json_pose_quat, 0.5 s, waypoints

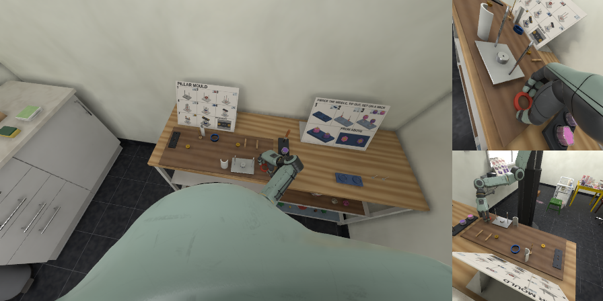R 485 -328 31, 1 0 -100, 96 29 1, 48, tips 19 18 149, 31 85 150, 8 85 150, -13 49 73. Camera 96 -13 943, 51 -10 -86, -19 -98 0
{"arm": {"position": [0.485, -0.328, 0.031], "rotation": [0.002, 0.596, 0.803, 0.004], "gripper": 0.048, "thumb": [0.019, 0.018, 0.149], "index": [0.031, 0.085, 0.150], "middle": [0.008, 0.085, 0.150], "ring": [-0.013, 0.049, 0.073]}}

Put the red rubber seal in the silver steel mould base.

{"arm": {"position": [0.486, -0.328, 0.035], "rotation": [0.004, 0.596, 0.803, 0.007], "gripper": 0.033, "thumb": [0.020, 0.026, 0.148], "index": [0.031, 0.083, 0.149], "middle": [0.008, 0.083, 0.149], "ring": [-0.013, 0.049, 0.072]}}
